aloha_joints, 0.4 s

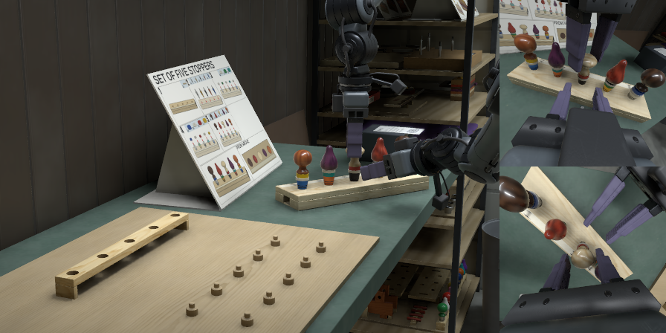R joints 76 23 -104 91 -70 -13 151, 448 -99 100, 0 0 -100, -10 100 0, 49. L joints 29 28 -101 94 38 -20 39, 400 -60 64, 70 -62 -36, -67 -75 0, 43. Torso joints 687. Base. Camera 370 1478 439, 18 -96 -23, -98 -18 -1
[0.509, 0.481, -1.757, 1.645, 0.671, -0.351, 0.673, 0.46, 1.323, 0.400, -1.812, 1.581, -1.230, -0.228, 2.641, 0.52, 0.687, 0.000, 0.000, 0.000]

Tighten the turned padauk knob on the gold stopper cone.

[0.438, 0.409, -1.774, 1.645, 0.751, -0.380, 0.573, 0.46, 1.392, 0.438, -1.799, 1.688, -1.283, -0.195, 2.476, 0.47, 0.687, 0.000, 0.000, 0.000]
